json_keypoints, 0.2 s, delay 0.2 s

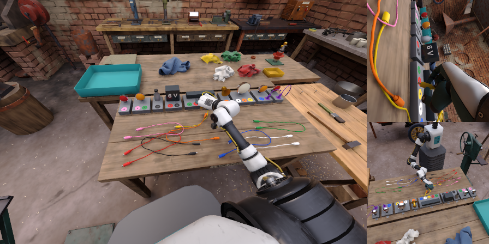R 565 -377 871, 61 -30 -73, 68 68 28, 2, tips 18 34 106, 19 57 108, 6 45 62, -10 42 56, -22 42 51. Base. Camera 99 -36 1391, 57 -27 -77, -39 -92 3
{"arm": {"points": [492.3, -341.0, 958.7, 558.1, -384.7, 867.7, 572.9, -369.7, 873.9], "thumb": [17.6, 34.0, 106.3], "index": [18.5, 56.6, 108.2], "middle": [6.5, 45.4, 62.5], "ring": [-10.3, 42.4, 56.2], "little": [-21.8, 41.9, 50.7]}, "base": [0.0, 0.0, 0.000]}

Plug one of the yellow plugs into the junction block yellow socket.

{"arm": {"points": [510.1, -360.8, 941.2, 598.4, -410.5, 876.2, 607.6, -392.8, 878.1], "thumb": [18.9, 46.5, 100.2], "index": [21.0, 44.8, 101.0], "middle": [6.5, 45.5, 62.4], "ring": [-10.5, 42.6, 56.1], "little": [-21.3, 41.7, 51.0]}}
